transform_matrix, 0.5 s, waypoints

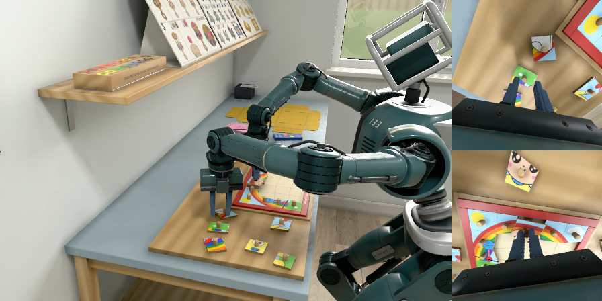R 461 7 846, -1 0 -100, 37 -93 0, 11. L 508 274 852, 0 -1 -100, -93 -37 0, 30. Base. Camera 262 1169 1409, 24 -90 -38, -96 -26 2
right matrix: 0.929 0.370 -0.007 0.461 0.370 -0.929 0.002 0.007 -0.005 -0.005 -1.000 0.846; gripper: 0.011
left matrix: 0.371 -0.928 0.002 0.508 -0.928 -0.371 -0.009 0.274 0.009 0.002 -1.000 0.852; gripper: 0.030
base: 0.000 0.000 0.000

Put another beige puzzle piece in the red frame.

right matrix: 0.928 0.372 -0.005 0.461 0.372 -0.928 0.004 0.006 -0.003 -0.005 -1.000 0.839; gripper: 0.000
left matrix: 0.378 -0.926 0.010 0.509 -0.926 -0.378 -0.004 0.280 0.007 -0.008 -1.000 0.849
